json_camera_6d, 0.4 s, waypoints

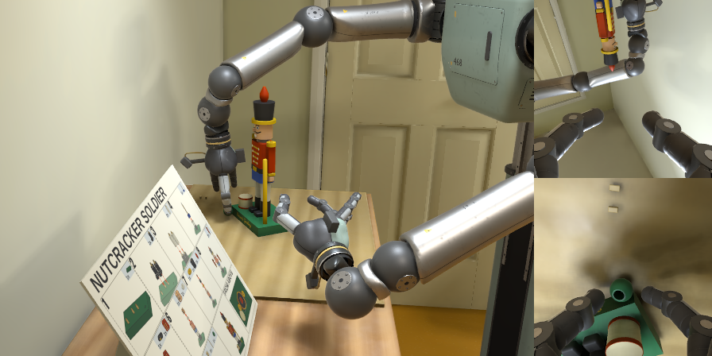R -97 62 1524, 11 94 33, -9 -32 94, 34, tips 0 -26 145, 23 99 132, 0 25 147, -23 103 129. L 59 43 1109, -28 -55 79, -93 -5 -37, 36, tips 0 27 145, 23 -100 131, 0 -26 147, -23 -102 129. Base. Camera 590, 2 -95 -32
{"right": {"position": [-0.097, 0.062, 1.524], "rotation": [-0.989, 0.136, -0.054, -0.095, -0.316, 0.944], "gripper": 0.034, "thumb": [0.000, -0.026, 0.145], "index": [0.023, 0.099, 0.132], "middle": [0.000, 0.025, 0.147], "ring": [-0.023, 0.103, 0.129]}, "left": {"position": [0.059, 0.043, 1.109], "rotation": [-0.238, 0.835, 0.496, -0.929, -0.047, -0.367], "gripper": 0.036, "thumb": [0.000, 0.027, 0.145], "index": [0.023, -0.100, 0.131], "middle": [0.000, -0.026, 0.147], "ring": [-0.023, -0.102, 0.129]}, "base": [0.000, 0.000, 0.000]}

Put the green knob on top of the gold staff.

{"right": {"position": [-0.097, 0.074, 1.528], "rotation": [-0.989, 0.134, -0.058, -0.098, -0.318, 0.943], "gripper": 0.019, "thumb": [0.000, -0.017, 0.145], "index": [0.023, 0.103, 0.129], "middle": [0.000, 0.016, 0.147], "ring": [-0.023, 0.103, 0.129]}, "left": {"position": [0.059, 0.043, 1.109], "rotation": [-0.237, 0.835, 0.496, -0.929, -0.046, -0.367], "gripper": 0.036, "thumb": [0.000, 0.028, 0.145], "index": [0.023, -0.103, 0.128], "middle": [0.000, -0.026, 0.147], "ring": [-0.023, -0.102, 0.129]}, "base": [0.000, 0.000, 0.000]}
